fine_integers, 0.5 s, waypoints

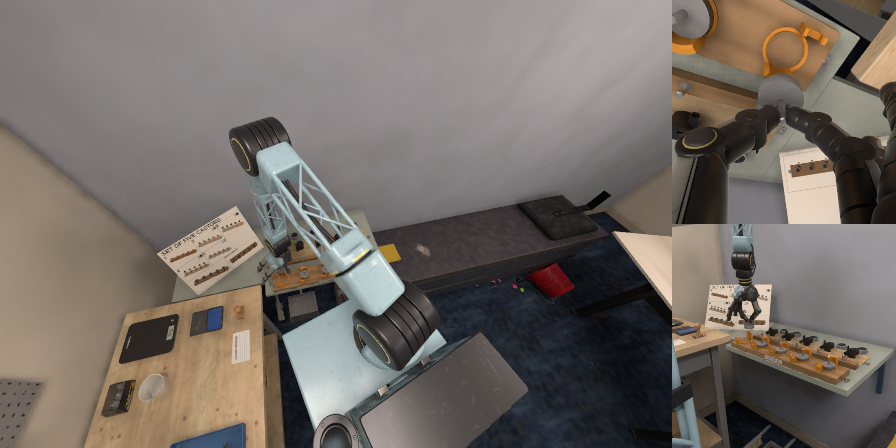R 612 181 1001, 19 12 -97, -12 99 10, 2, tips 0 -15 175, 30 96 176, 0 10 178, -30 95 176. Base. Camera 7 168 2048, 54 -28 -79, -47 -89 0
61160,18083,100145,-1656,29343,1634,234,0,-1531,17526,3034,9599,17601,0,1033,17758,-3034,9464,17615,0,0,0

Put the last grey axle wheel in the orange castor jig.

58435,19017,96091,-1666,29395,1524,0,0,-612,17172,3034,9559,17619,0,-417,17102,-3034,9425,17632,1,0,2
